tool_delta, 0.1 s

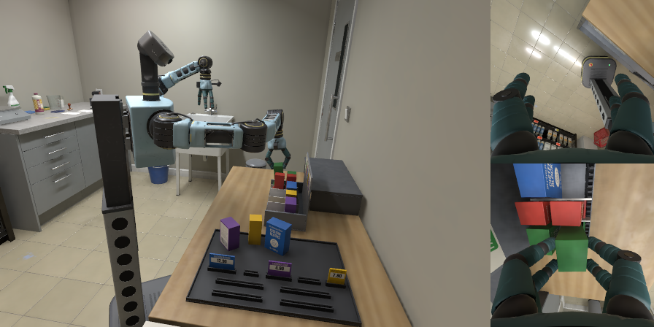R 170 420 1158, 14 99 -2, -98 14 16, 37, tips 18 -27 130, 19 26 131, -19 26 131, -19 -27 131. L -213 211 1524, 0 100 0, 42 0 -91, 112, tips 19 66 131, 19 -66 131, -19 -66 131, -19 66 131. Base. Camera 1431, 1 34 94, 100 -4 0

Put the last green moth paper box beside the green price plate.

R500504525500500500485t500507499i500488497m500487497r500512497 L500500500 B500500500
